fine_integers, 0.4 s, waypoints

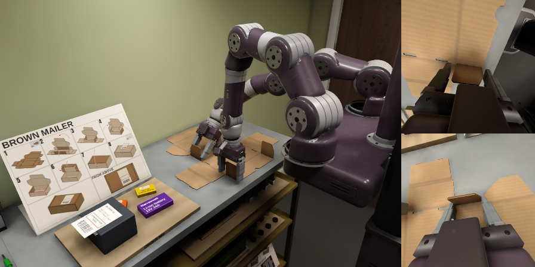R 574 104 22, 1 67 -74, 100 0 2, 61. L 374 124 27, -1 0 -100, -100 0 1, 78. Base. Camera -253 846 682, 66 -60 -46, -69 -73 -3
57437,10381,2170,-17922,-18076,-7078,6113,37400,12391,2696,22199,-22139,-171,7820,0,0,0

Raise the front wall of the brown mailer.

57374,10404,1588,-17993,-18142,-6986,5318,39590,12327,3572,22225,-22153,-107,7820,5,10,0
